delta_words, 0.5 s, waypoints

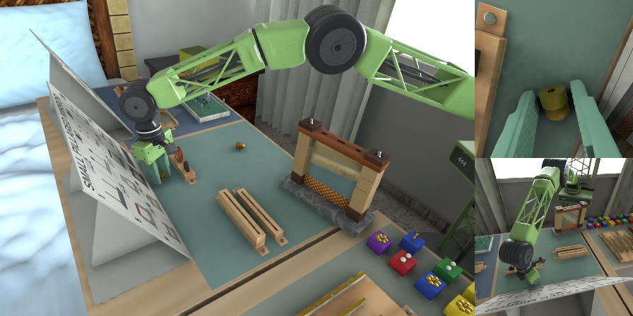R -189 582 680, 13 99 -7, -43 0 -90, 34. Base. Camera 585, 3 59 81, 100 -4 0

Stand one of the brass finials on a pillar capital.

R down 1 tipleft 1 close 34 B500500500
